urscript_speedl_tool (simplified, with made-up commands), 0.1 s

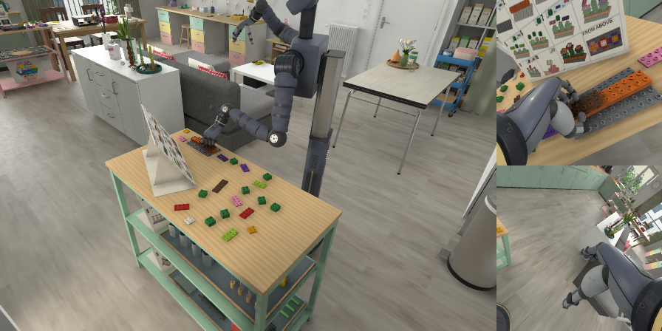R -21 428 1920, 0 100 0, -92 0 38, 96, tips 15 -12 123, 21 106 124, 4 106 125, -13 107 122, -28 104 102. L -192 862 1415, -9 99 9, 70 0 71, 16, tips 17 -25 107, 18 -67 108, 6 -45 62, -10 -42 56, -22 -41 51. Base. Camera 893, 1 57 82, 100 -3 0

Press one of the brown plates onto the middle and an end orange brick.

right: speedl(in_tool([0.000, 0.000, 0.000, 0.00, 0.00, 0.00]), a=5)
right: rq_move(0)
right: set_thumb([0.000, 0.000, 0.000])
right: set_index([0.000, 0.000, 0.000])
right: set_middle([0.000, 0.000, 0.000])
right: set_ring([0.000, 0.000, 0.000])
right: set_little([0.000, 0.000, 0.000])
left: speedl(in_tool([0.000, 0.000, 0.000, 0.00, 0.00, 0.00]), a=5)
left: rq_move(253)
left: set_thumb([0.000, 0.000, 0.000])
left: set_index([0.000, 0.000, 0.000])
left: set_middle([0.000, 0.000, 0.000])
left: set_ring([0.000, 0.000, 0.000])
left: set_little([0.000, 0.000, 0.000])
set_base([0.000, 0.000, 0.00])
